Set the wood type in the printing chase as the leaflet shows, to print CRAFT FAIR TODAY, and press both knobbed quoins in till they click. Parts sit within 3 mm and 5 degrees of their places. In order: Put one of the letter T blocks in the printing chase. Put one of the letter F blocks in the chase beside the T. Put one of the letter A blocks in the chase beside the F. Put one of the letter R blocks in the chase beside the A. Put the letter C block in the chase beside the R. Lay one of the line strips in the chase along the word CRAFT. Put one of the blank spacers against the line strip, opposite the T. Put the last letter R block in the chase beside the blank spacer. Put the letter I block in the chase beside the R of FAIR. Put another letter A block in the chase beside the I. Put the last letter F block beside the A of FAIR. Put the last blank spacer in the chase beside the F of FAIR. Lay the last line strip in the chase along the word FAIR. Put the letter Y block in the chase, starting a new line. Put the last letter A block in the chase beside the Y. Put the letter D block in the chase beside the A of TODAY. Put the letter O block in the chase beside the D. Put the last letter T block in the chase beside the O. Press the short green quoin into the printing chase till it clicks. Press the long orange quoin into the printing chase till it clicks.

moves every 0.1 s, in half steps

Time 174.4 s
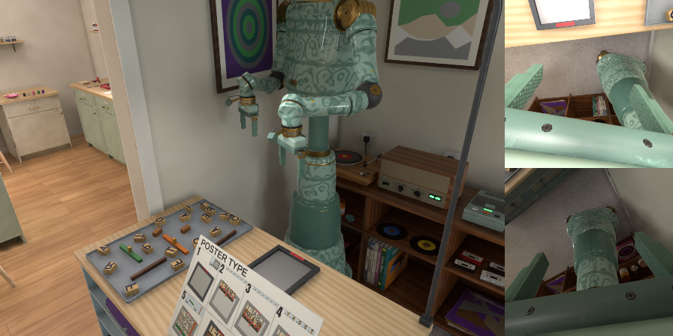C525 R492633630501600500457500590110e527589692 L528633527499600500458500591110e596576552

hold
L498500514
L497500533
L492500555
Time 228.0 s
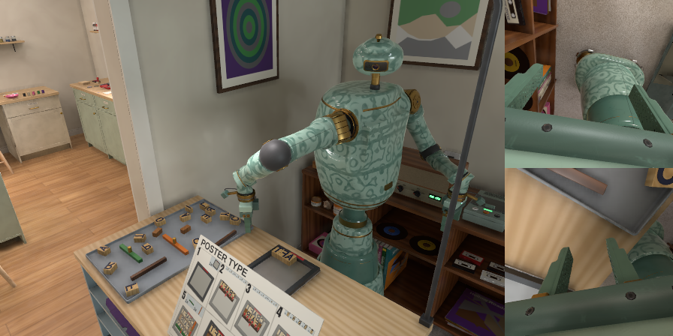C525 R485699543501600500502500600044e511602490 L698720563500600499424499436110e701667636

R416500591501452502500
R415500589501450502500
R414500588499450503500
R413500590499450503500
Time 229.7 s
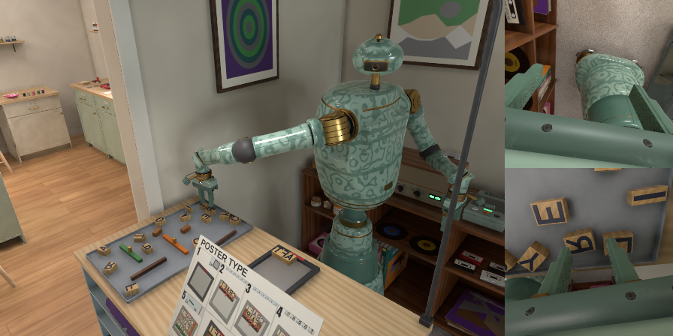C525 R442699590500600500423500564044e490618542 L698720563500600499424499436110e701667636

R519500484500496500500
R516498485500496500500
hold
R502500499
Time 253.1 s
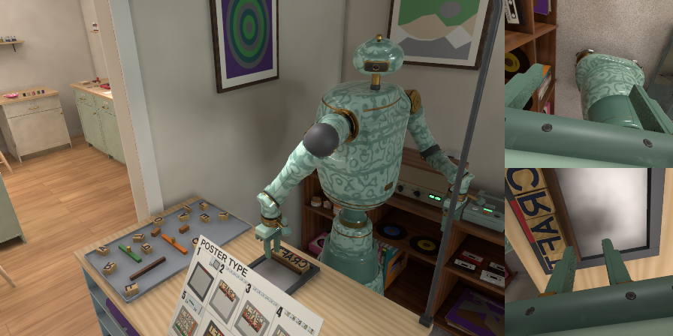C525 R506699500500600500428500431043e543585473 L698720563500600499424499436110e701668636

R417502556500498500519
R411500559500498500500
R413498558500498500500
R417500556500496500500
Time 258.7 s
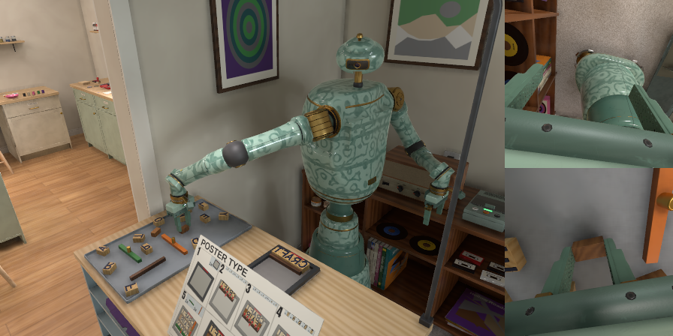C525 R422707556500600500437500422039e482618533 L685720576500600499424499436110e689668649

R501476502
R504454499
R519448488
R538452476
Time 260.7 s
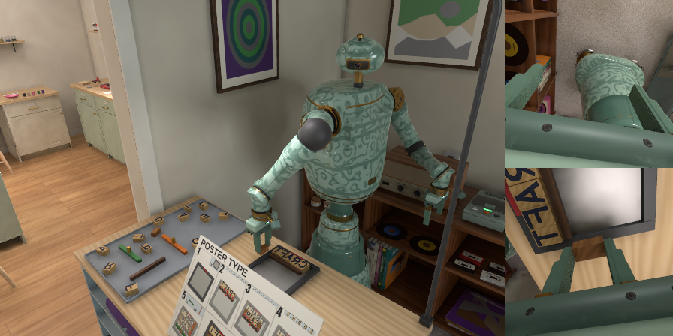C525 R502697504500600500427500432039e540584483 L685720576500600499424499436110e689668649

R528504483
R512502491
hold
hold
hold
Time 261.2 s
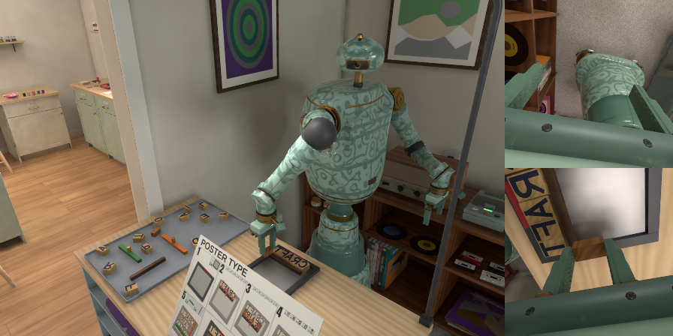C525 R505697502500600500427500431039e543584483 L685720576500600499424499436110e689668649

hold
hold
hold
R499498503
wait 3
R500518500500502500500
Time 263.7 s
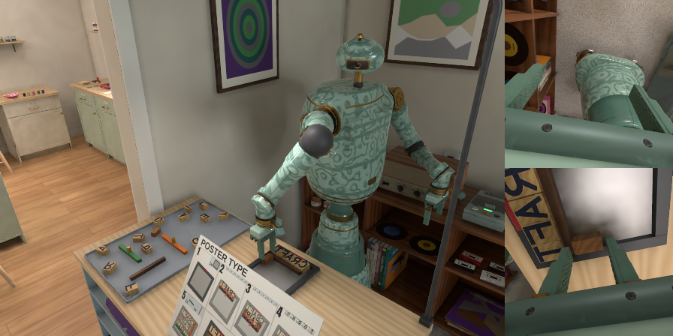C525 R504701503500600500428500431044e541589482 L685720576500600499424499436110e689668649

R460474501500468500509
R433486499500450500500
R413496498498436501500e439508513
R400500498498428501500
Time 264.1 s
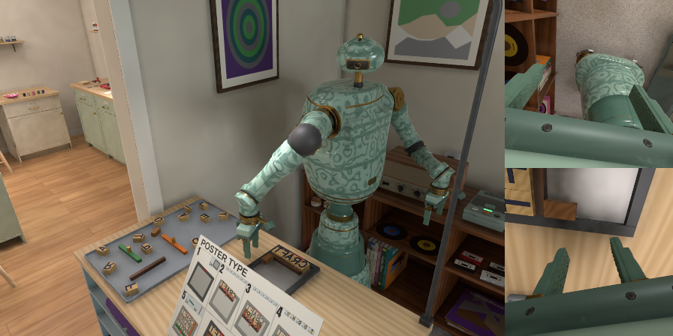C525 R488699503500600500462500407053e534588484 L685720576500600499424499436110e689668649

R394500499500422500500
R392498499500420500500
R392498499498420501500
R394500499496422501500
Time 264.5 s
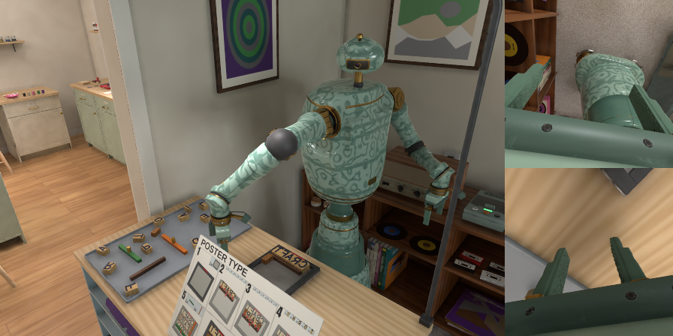C525 R464699503501600500523500403053e518593490 L685720576500600499424499436110e689668649

R400500498498426501500
R422500499498442501500
R444498499499460503500
R469498497499476503500
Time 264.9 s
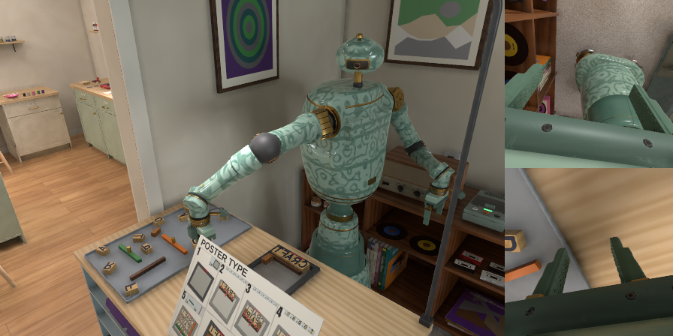C525 R449699503500600501559500419053e506598496 L685720576500600499424499436110e689668649

R487500499498490501500
R496500500498498501500
hold
hold
hold
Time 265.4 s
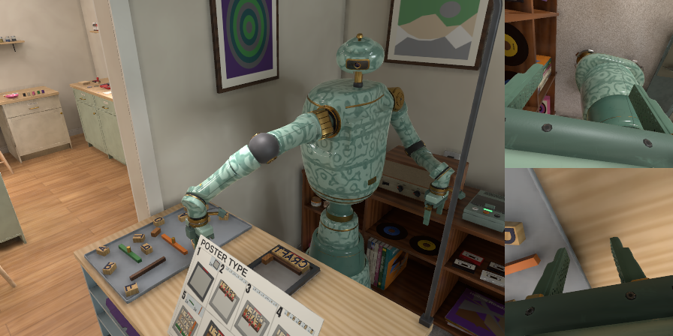C525 R448699503500600500561500421053e505599497 L685720576500600499424499436110e689668649

B497498500
B492496500
B487493500
B482490500
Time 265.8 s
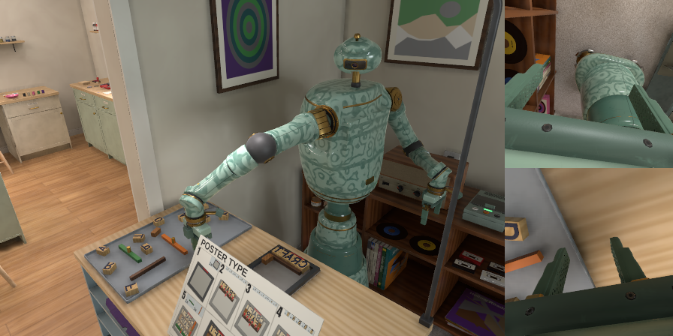C525 R445699505500600500561500421053e502599499 L682720577500600499424499436110e685668650

B477487500
B473485500
B469483500
R498500501 B465481500
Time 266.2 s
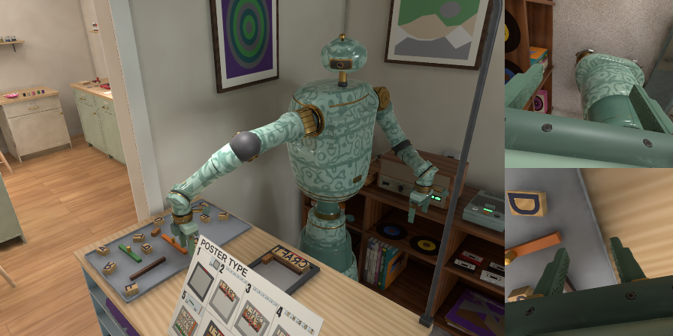C525 R432699509500600500561500421053e489599503 L669720582500600499424499436110e673668655

B462479500
B461479500
B460478500
B459477500
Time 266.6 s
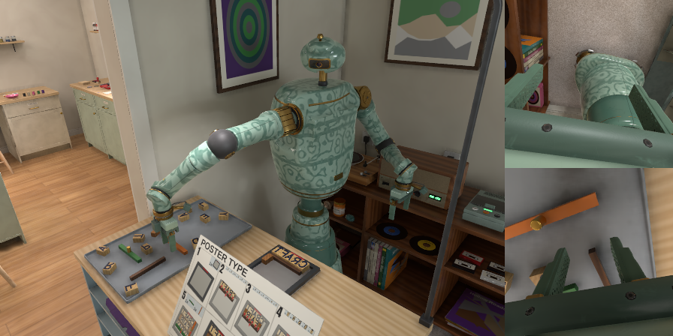C525 R414699516500600500561500421053e471599510 L651720589500600499424499436110e655668662

B459477500
B460478500
B462479500
B464480500
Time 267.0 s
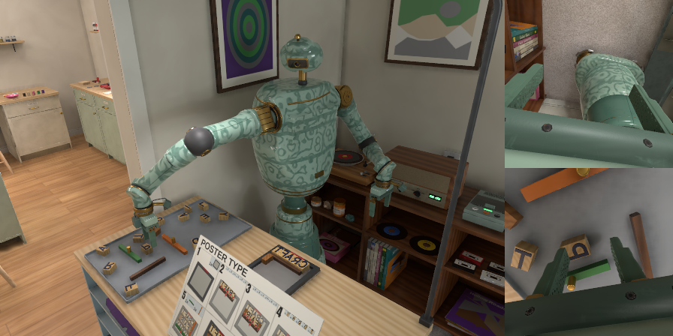C525 R394699523500600500561500421053e452599517 L632720596500600499424499436110e636668669

B467482500
B471484500
B475486500
B480489500
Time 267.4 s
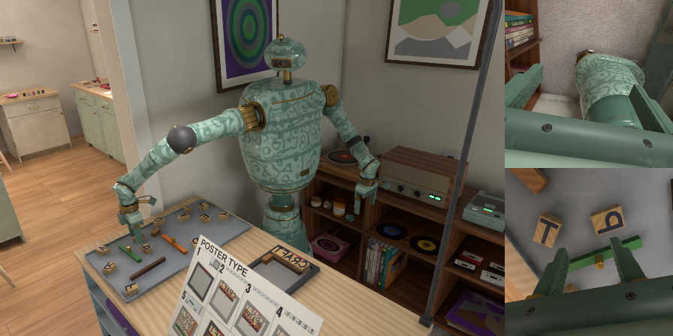C525 R380699529500600500561500421053e438599523 L618720601500600499424499436110e622668674

B485492500
B490494500
hold
hold
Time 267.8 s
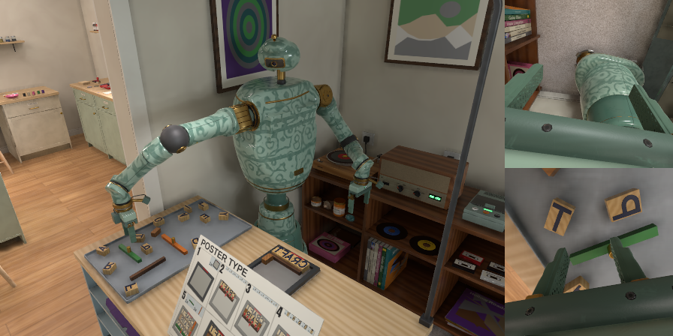C525 R375699531500600500561500421053e433599525 L613720603500600499424499436110e617668676

hold
hold
hold
hold
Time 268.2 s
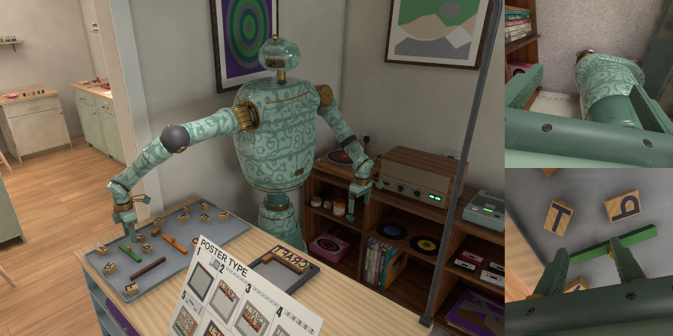C525 R376699530500600500561500421053e433599524 L613720603500600499424499436110e617668676

hold
hold
L500502500
R500498500e505506496 L500510500e514500499
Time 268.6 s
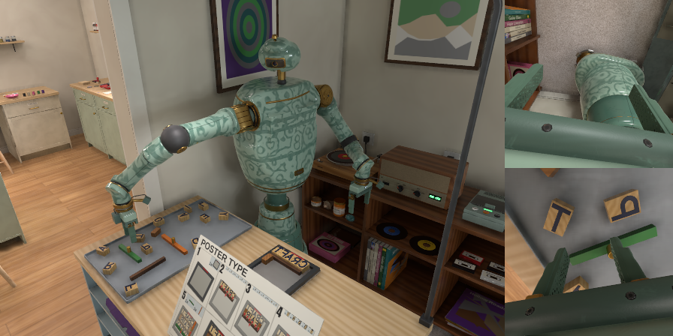C525 R376699530500600500561500421053e433599524 L613720603500600499424499436110e617668676

R500498500e512514491 L500518500e525504499
Re515520488 L501524502e525512499
R501498502e515522488 L500530500e521520498
Re515526488 L500534500e520524496
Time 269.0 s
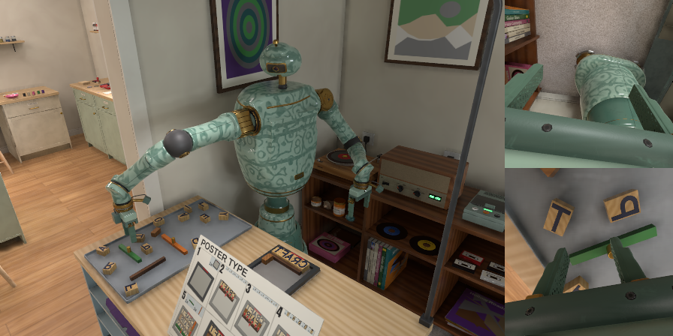C525 R376699530500600500561500421053e436603522 L613726603500600499424500436110e622670675

Re516530487 L500536500e520526496
Re515530488 L503536501e518528497
Re513530489 L501536502e518528497
Re513530489 L500532500e517524495
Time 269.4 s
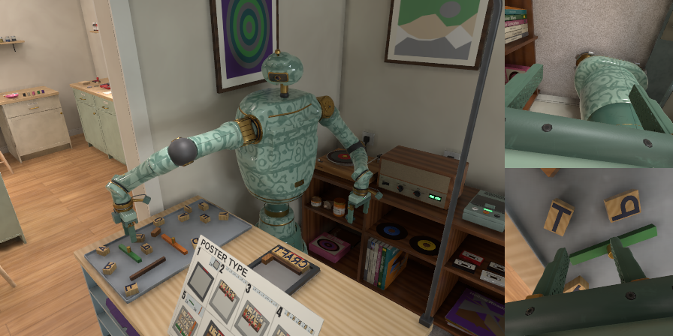C525 R376698530500600500561500421053e439609519 L613735603500600499424499436110e626676675

R499502503e510526492 L500526500e516518496
Re507520495 L500522500e514514497
L500514500e512508497
Le509498496
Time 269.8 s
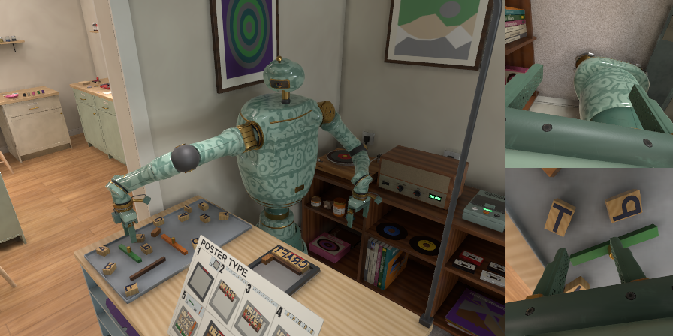C525 R376699530500600500561500421053e441614518 L613739603500600499423499436110e629680674

hold
hold
hold
hold
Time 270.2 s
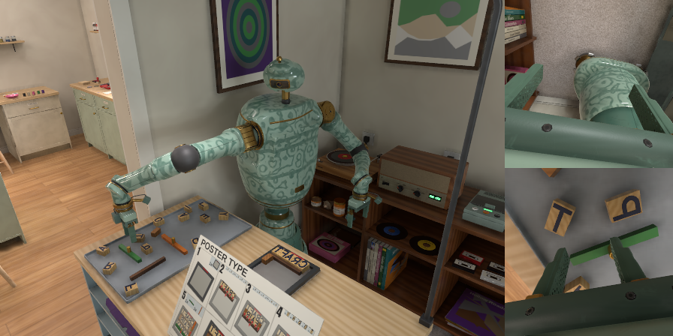C525 R376699530500600500561500421053e441614518 L613739603500600499423499436110e630679674

R496500491500482500500
R493498481502460499500
R489498472502440499500 L500500500
R485500467500424500500
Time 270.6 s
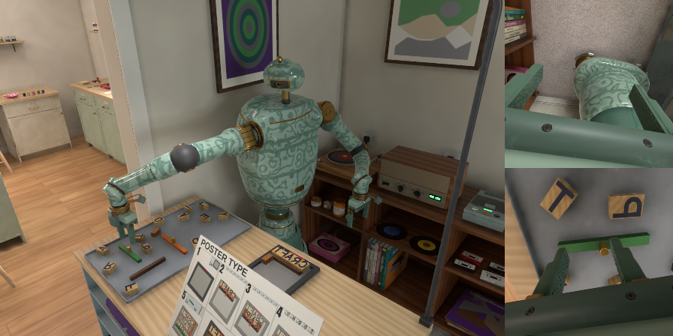C525 R374699526500600501585500447053e440614518 L613739603500600499423499436110e630679674

R484500465498418501500
R483498464498418501500
R485498461498418501500
R485500461500418500500
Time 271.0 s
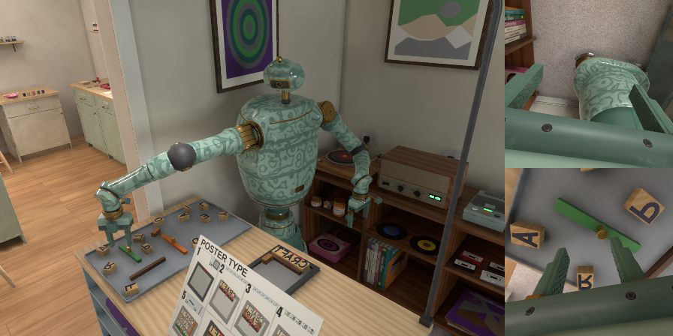C525 R371699517500600501600500508053e437614520 L613739603500600499423499436110e630679674

R485500463500418500500
R485500463497418499500
R483500464497418499500
R483498464498418501500
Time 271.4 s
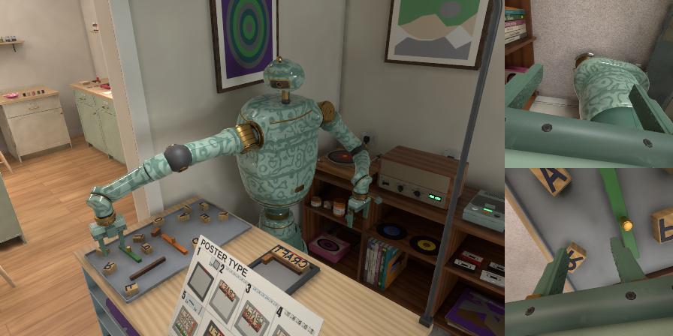C525 R367699509501600500575499566053e433616524 L613739603500600499423499436110e630679674

R483500464498420501500
R484500465498426501500
R490500474500440500500
R493500481500458500500
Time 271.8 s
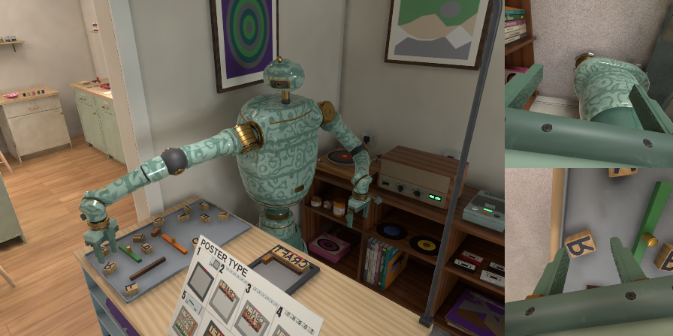C525 R365699502501600501533499594053e428621528 L613739603500600499423499436110e630679674

R496500489498476501500
R499500496498490501500
R499498498
hold
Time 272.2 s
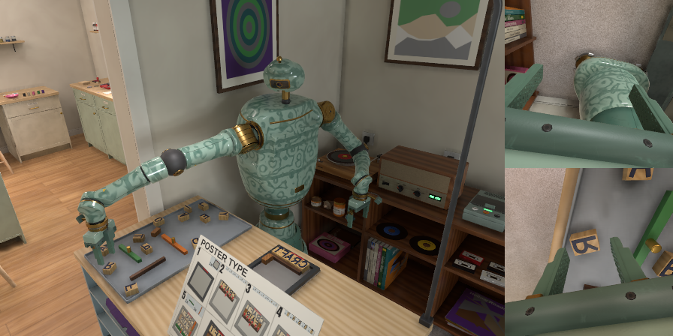C525 R364699501500600500526500597053e427622529 L613739603500600499423499436110e630679674

hold
R503504492500498500500
R506510487500496500500
R503518490
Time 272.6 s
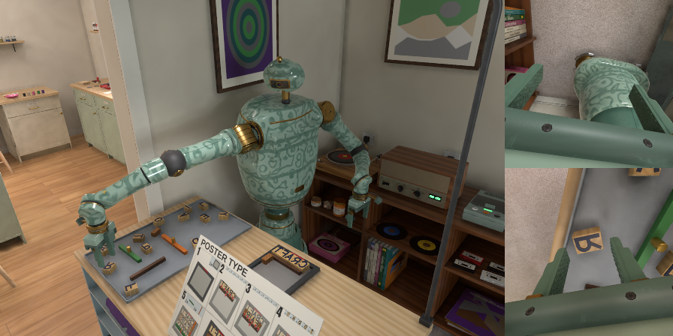C525 R365701500500600500524500597053e427623530 L613739603500600499423499436110e630679674

R501524497
R499528498
R500528500
R500518500
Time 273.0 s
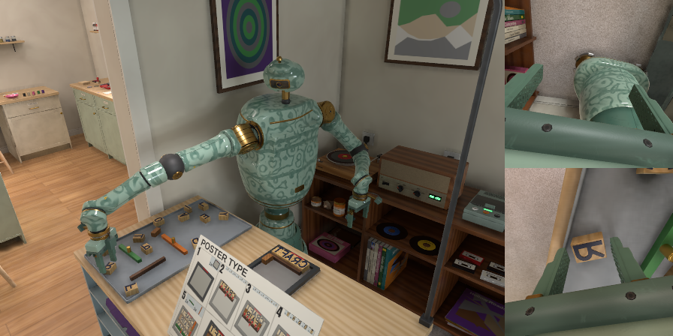C525 R365707499501600500524499597053e424627533 L613739603500600499423499436110e630679674

hold
R500500500
R500500500
R500500500500500500477
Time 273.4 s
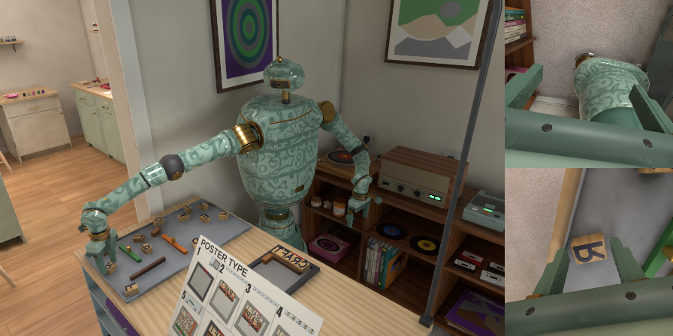C525 R365708499500600500524500597048e424628533 L613739603500600499423499436110e630679674

hold
hold
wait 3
R501478502
R501454502
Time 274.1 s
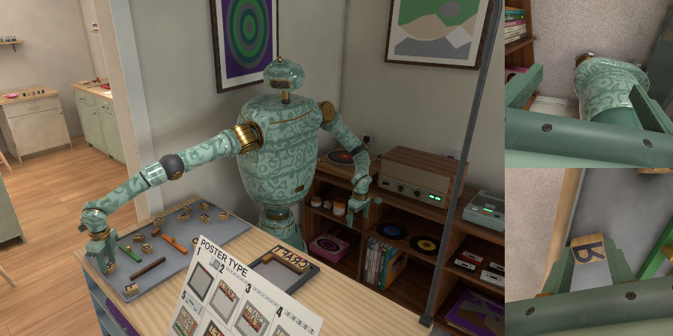C525 R365706499501600500524500597039e425627532 L613739603500600499423499436110e630679674

R501446502
R501452502
R499472503
R500490500
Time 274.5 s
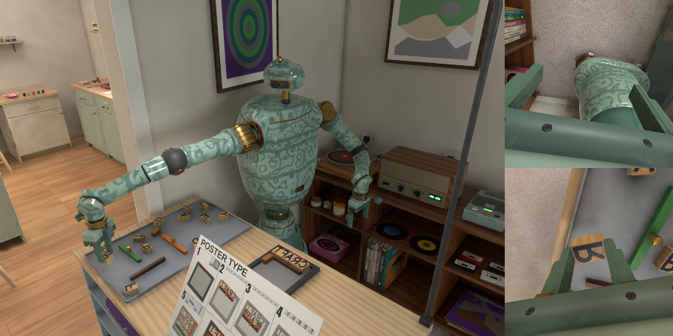C525 R365696499500600500524500597039e428621528 L613740603500600499423499436110e630679674

hold
hold
hold
B501501500
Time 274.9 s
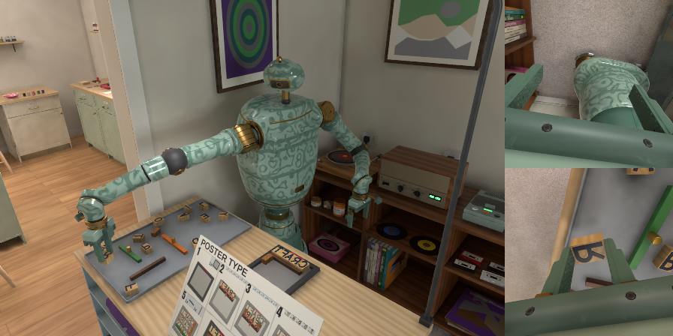C525 R365696499500600500524500597039e428621528 L613739603500600499423499436110e630679674

B506504500
B512508500
B518512500
B523515500
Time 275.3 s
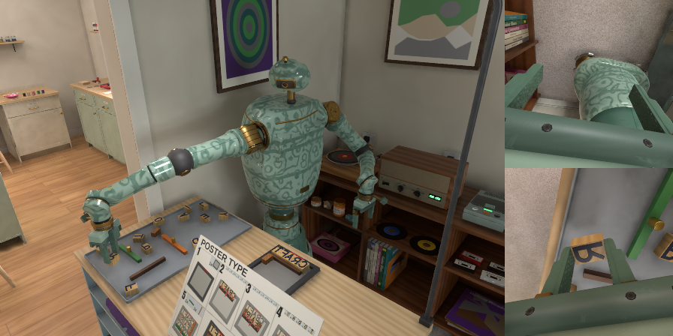C525 R372696497500600500524500597039e434621526 L620739601500600499423499436110e635679672

B527518500
B529520500
B531521500
B532521500
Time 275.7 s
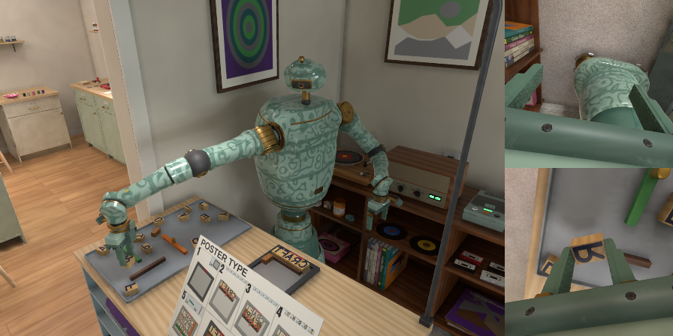C525 R387696493500600500524500597039e449621522 L636739597500600499423499436110e650679668

B530520499
R498500501 B527518499
B523515500
B519512500
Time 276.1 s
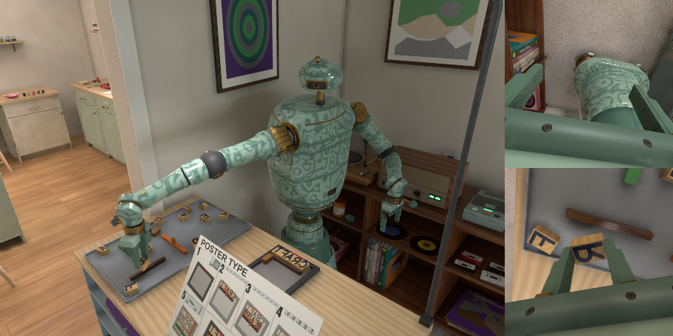C525 R400696489500600500524500597039e462621519 L649740593500600499423499436110e664679664

B513509500
B506505500
hold
hold
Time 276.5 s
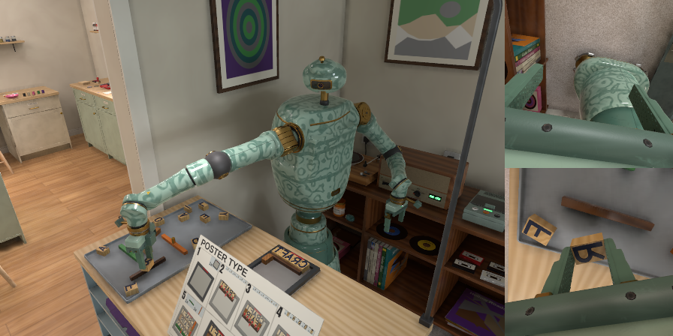C525 R403696489500600500524500597039e466621518 L652739592500600499423499436110e668679663

hold
hold
hold
hold
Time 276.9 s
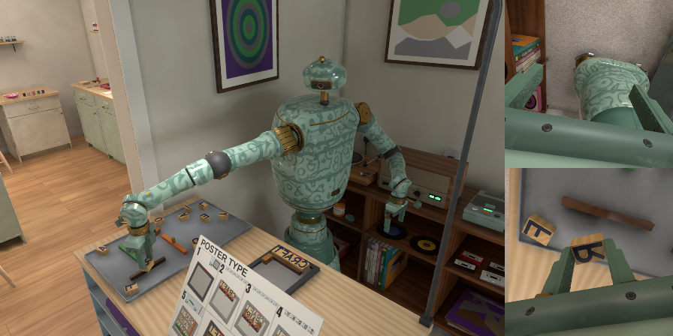C525 R403696489500600500524500597039e466621518 L652740592500600499423499436110e668679663

hold
hold
R520498503500520500500
R543498505500542500500
R567496506500562500500
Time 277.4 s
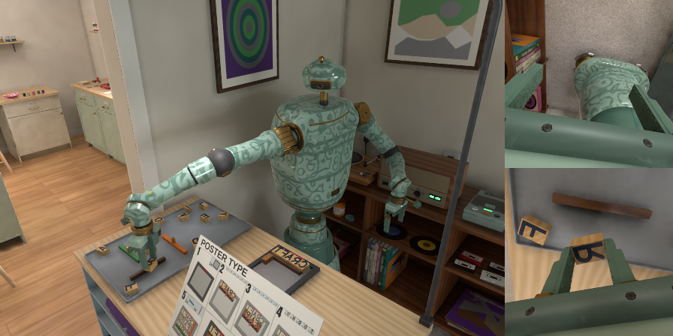C525 R407696489500600500539500592039e471616513 L651739592500600499423499436110e668679663

R583498508502578499500
R588498510502586499500
R588500510502588499500
R590500510501588497500
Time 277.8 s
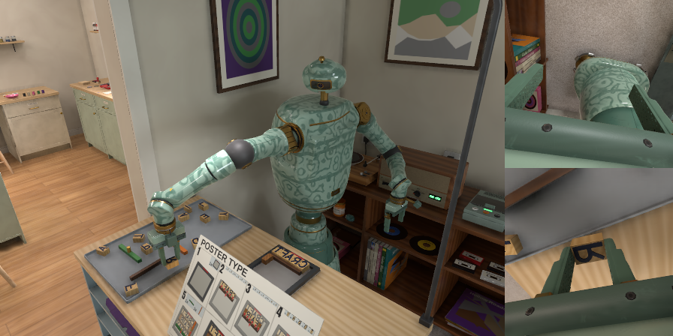C525 R425696491499600500586501551039e488605503 L652739592500600499423499436110e668679663

R590500510501588497500
R588500510501588497500
R588500510501588497500
R588500510502588499500
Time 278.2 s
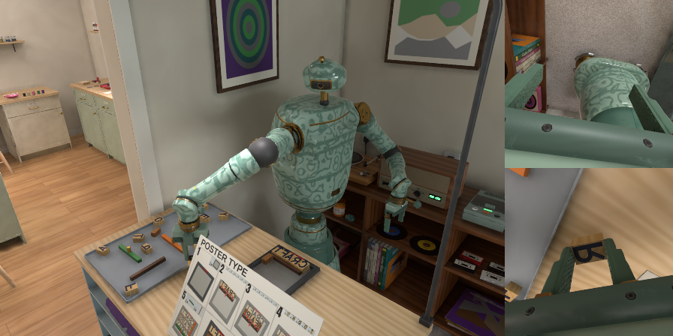C525 R445696493499600500599500486039e507602497 L652739592500600499423499436110e668679663

R590500510502588499500
R590500510502588499500
R587500508501588497500
R587500508501588497500
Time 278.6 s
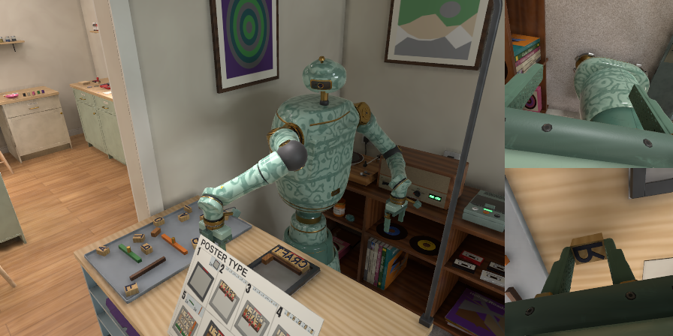C525 R464696494499600500568500427039e528605495 L652740592500600499423499436110e668679663

R586500511502588499500
R588500510502588499500
R587500508500588500500
R585502509500588500500
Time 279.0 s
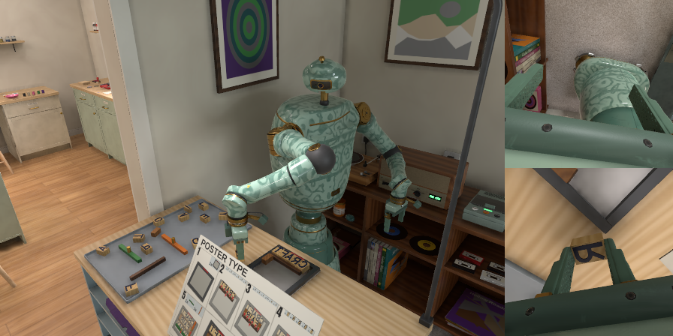C525 R483696496499600500507500400039e550610498 L652740592500600499423499436110e668679663

R585502509502586499500
R585502509502584499500e587520545
R581504509500582500500e577520549
R563504507500564500500e557518542
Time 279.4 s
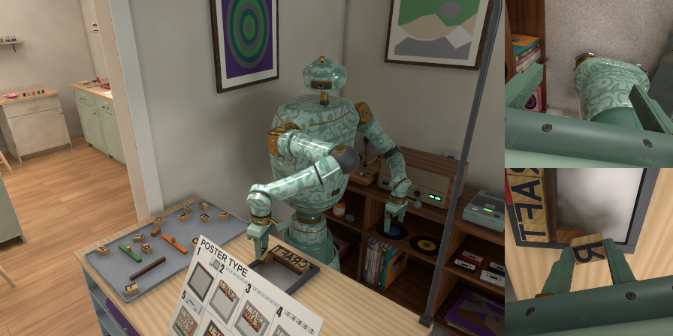C525 R502696498499600500445499416039e570616508 L652740592500600499423499436110e668679663

R543504505500544500500e538510530
R524502501499526498500e519504516
R511500500499512498500
hold
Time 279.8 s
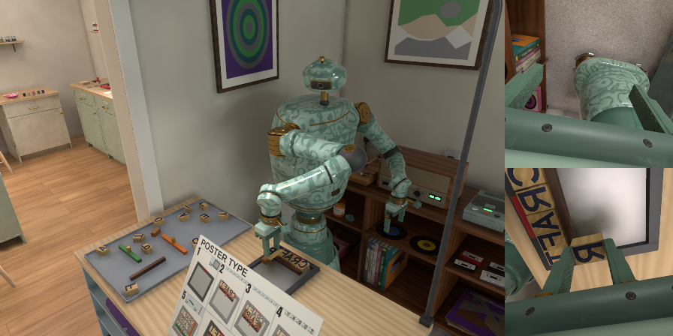C525 R509697499500600500427500431039e576617513 L652740592500600499423499436110e668679663

hold
hold
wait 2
R502500499
hold
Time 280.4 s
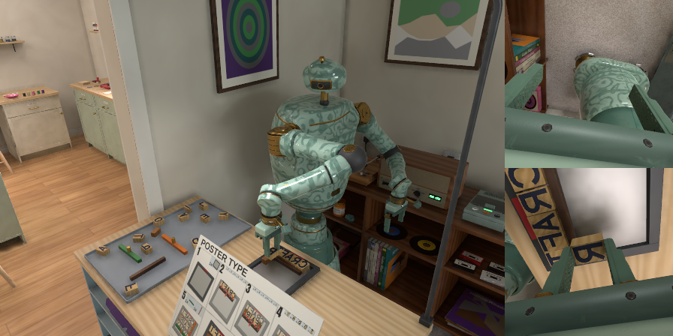C525 R509697498500600500427500431039e576617513 L652740592500600499423499436110e668679663

R500498500
hold
hold
R501504497
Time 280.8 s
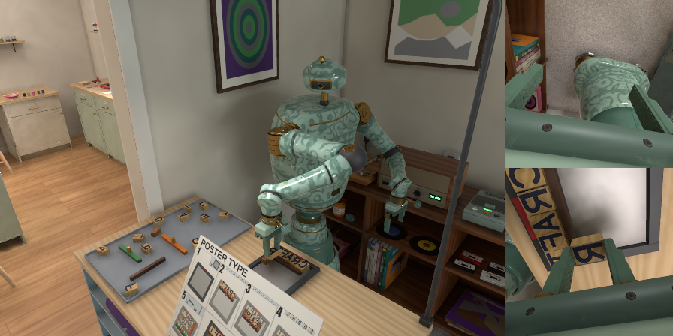C525 R509697498500600500427500431039e576617513 L652740592500600499423499436110e668679663

R502510493500502500500
R500518496
R500526500
R501528502
